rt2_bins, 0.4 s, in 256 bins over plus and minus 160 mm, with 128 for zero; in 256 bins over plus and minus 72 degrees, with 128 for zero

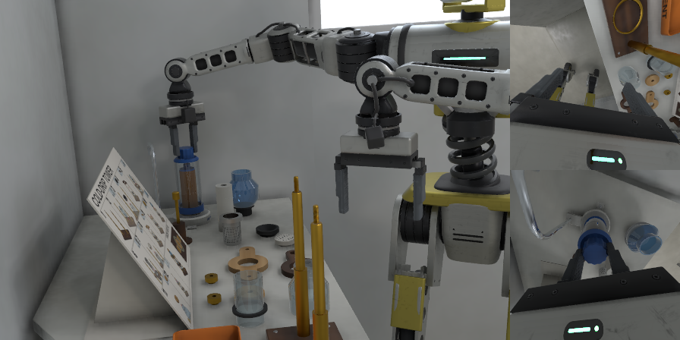R -32 -734 960, 0 0 -100, -89 46 0, 42. L 396 -77 988, 0 0 -100, 0 -100 0, 110. Base. Camera 1346 215 1307, -85 -46 -24, -46 89 -6

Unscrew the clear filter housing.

0 128 128 128 128 128 128 130 128 128 128 128 128 128 0 128 128 128
